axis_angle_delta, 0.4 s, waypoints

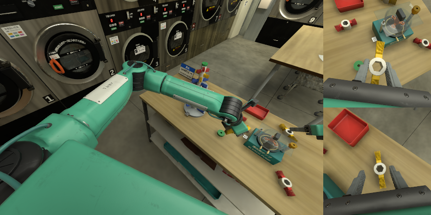R 728 -511 84, 49 23 -84, 42 -91 -1, 57. L 543 -181 153, 31 -49 -82, -84 -55 1, 37. Base. Camera 128 28 650, 61 26 -75, 39 -92 0

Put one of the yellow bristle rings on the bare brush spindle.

right position: 0.0 0.0 0.0
left position: 6.6 8.0 3.7; rotation: 0.00 0.00 1.00 27.8; gripper: 2.7
base: 0.0 0.0 0.0
